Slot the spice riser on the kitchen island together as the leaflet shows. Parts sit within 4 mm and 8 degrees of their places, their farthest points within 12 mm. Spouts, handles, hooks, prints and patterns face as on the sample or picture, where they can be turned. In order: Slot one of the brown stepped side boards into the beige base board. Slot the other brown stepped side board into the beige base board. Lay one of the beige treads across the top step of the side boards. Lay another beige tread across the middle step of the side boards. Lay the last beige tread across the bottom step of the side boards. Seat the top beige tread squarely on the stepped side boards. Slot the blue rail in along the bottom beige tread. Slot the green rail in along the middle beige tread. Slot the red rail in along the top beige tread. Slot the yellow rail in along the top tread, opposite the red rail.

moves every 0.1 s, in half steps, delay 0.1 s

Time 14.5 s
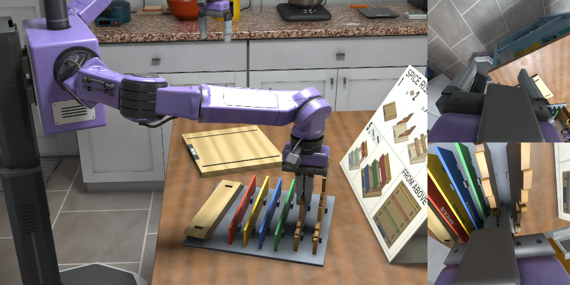C524 R547656514500600500596500470008e464592514 L504614719500600500577500436094e421564734

R501470502
R499458502
R498456501
R498468501
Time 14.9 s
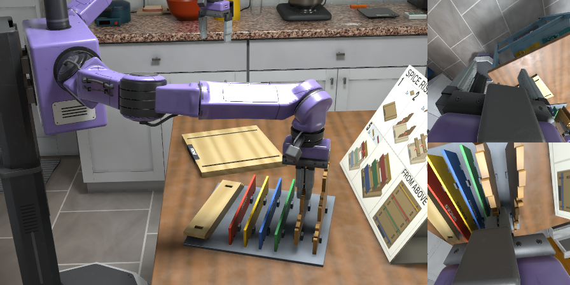C524 R547650514500600500596500470008e463591513 L504614719500600500577500436094e421564734

hold
R500496500
hold
hold
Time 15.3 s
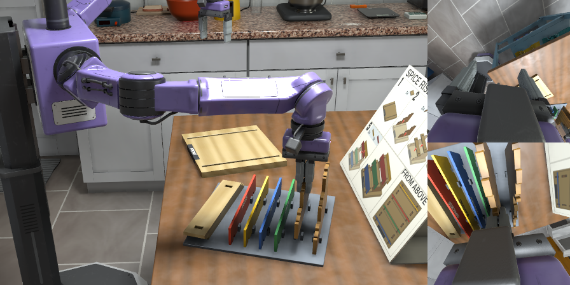C524 R547648514500600500596500470008e463591514 L504614719500600500577500436094e421564734

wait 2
R498476507
R493454519
R484438549502502499500
R472442580502504499500e484504488
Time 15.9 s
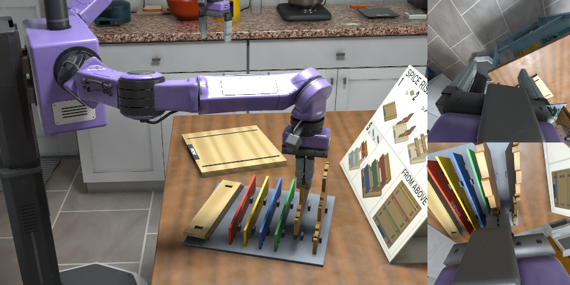C524 R547644516500600500595500470008e462590513 L504614719500600500577500436094e421564734

R463458605500512500500
R460478617501520502500
R458494624501528502500
R459504625502532501500
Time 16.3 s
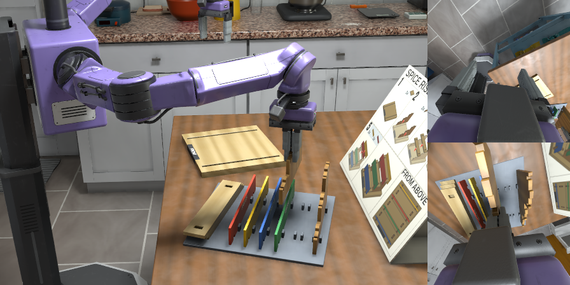C524 R540637534501600499593499462008e460590511 L504614719500600500577500436094e421564734

R457510626502536499500
R457512626502536499500
R457514626502536501500
R459514625502536501500e527472525
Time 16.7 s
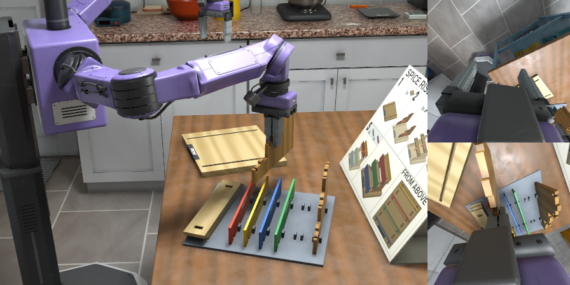C524 R532639560501600500580499440008e462587513 L504614719500600500577500436094e421564734

R458516624502536501500
R459516626502536499500
R459514626502536499500
R457514626500536500500e541452559
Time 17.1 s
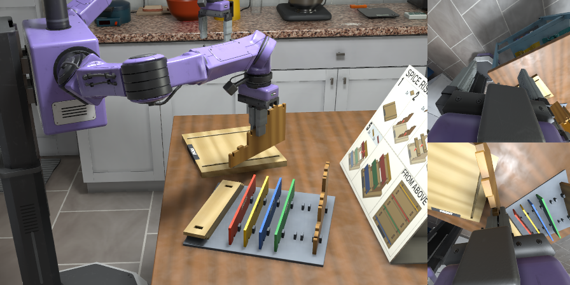C524 R526641580501600500567499426008e468580521 L504614719500600500577500436094e421564734

R457514626501536502500e544456568
R457514626502536501500e544458576
R459514626502536499500e540458584
R459516626502536499500e539460593
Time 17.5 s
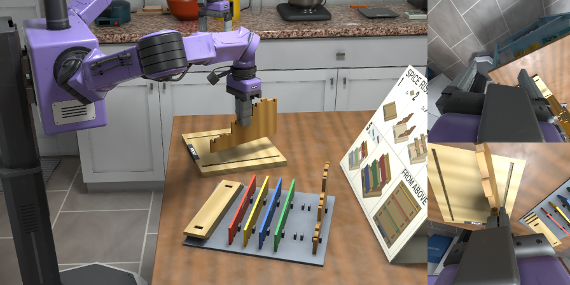C524 R518644602500600499548499412008e476571534 L504614719500600500577500436094e421564734

R457518626502536499500e535464600
R458518624502534501500e530470604
R462520614502526499500e524480599
R467522598502516499500
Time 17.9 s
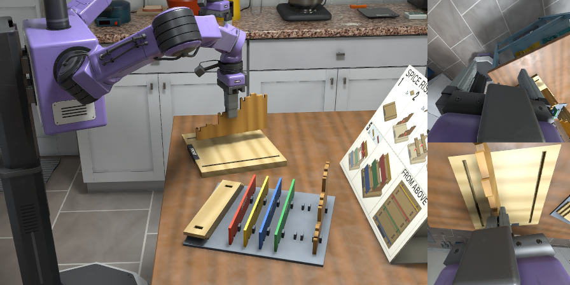C524 R511647625500600499528499404008e482565553 L504615719500600500577500436094e421564734

R476522572
R484522545
R492514523
hold
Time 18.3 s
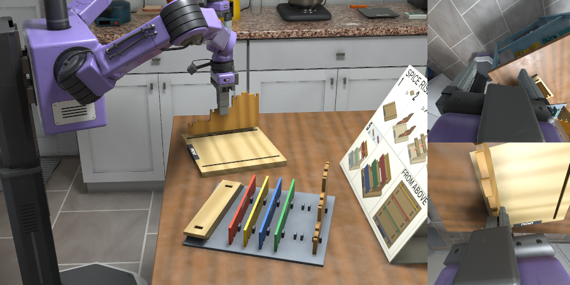C524 R507651637501600499524499403008e484565563 L504614719500600500577500436094e421564734

R499502502
hold
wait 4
R501500498
hold
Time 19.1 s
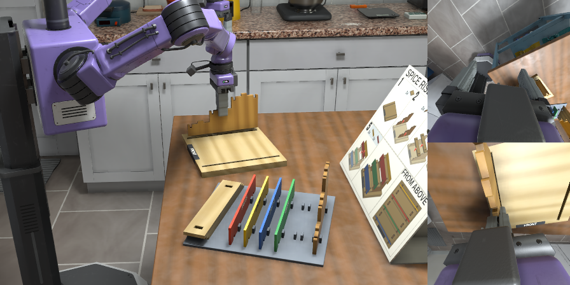C524 R506652637501600500524499403008e484565563 L504614719500600500577500436094e421564734

hold
hold
R496504499
R495508497
R495514497501502502500
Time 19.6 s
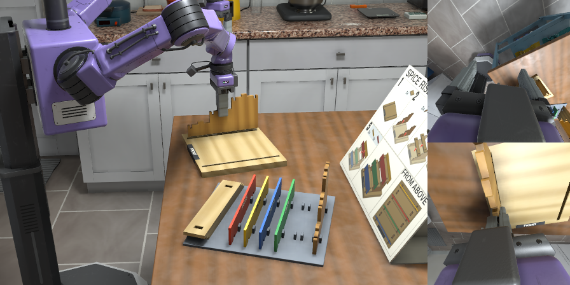C524 R506653637501600500524499403008e484565563 L504614719500600500577500436094e421564734

R497516497
R498522499
R500526500
R500534500e510518505
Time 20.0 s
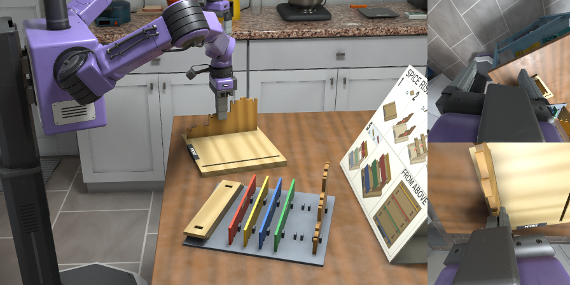C524 R506655637500600500523500403008e485566563 L503614719500600500577500436094e421564734

R500540500e512522505
R499538498
hold
hold
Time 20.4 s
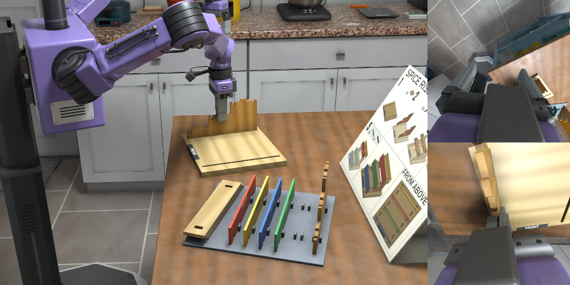C524 R506656637501600500523500403008e485567563 L503614719501600500577500436094e421564734

R499534498499500502500
hold
hold
R501538498
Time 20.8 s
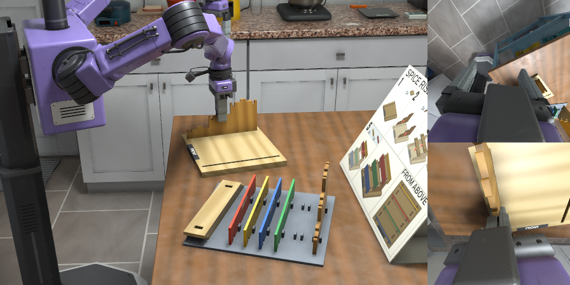C524 R506657637501600500523500403008e485568563 L503614719500600500577500436094e421564734

R501540498
hold
hold
hold
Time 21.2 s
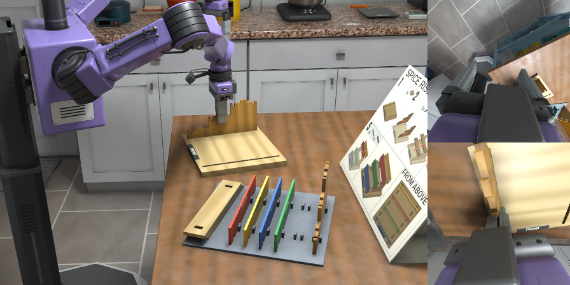C524 R506657637501600500523500403008e486568564 L503614719501600500577500436094e421564734

R499532498
R499514498
R499498498
R499494498
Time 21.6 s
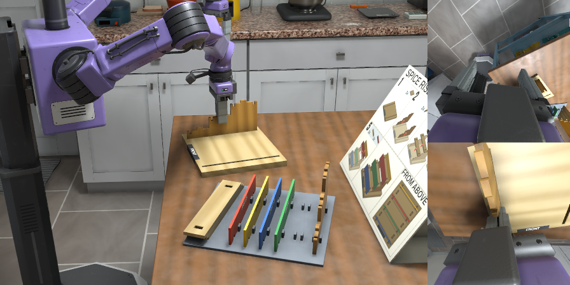C524 R506657637501600500523500403008e485567563 L504615719500600500577500436094e421564734

hold
hold
hold
hold
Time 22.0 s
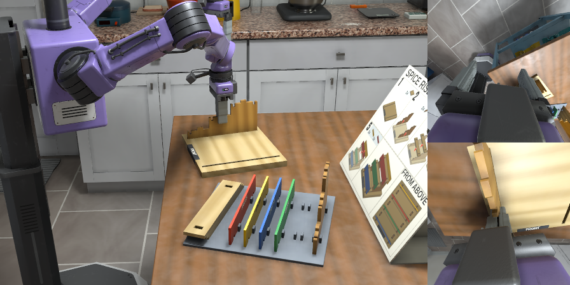C524 R506657637500600500523500403008e485567563 L504614719500600500577500436094e421564734

R500494500500500500516
hold
R498496499
hold
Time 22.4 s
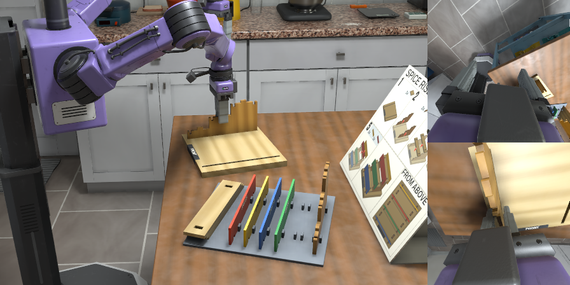C524 R506656637501600500523500403024e485567563 L504614719500600500577500436094e421564734

R500498500
R500478500
R499450498e490484488
R503418489e482474474
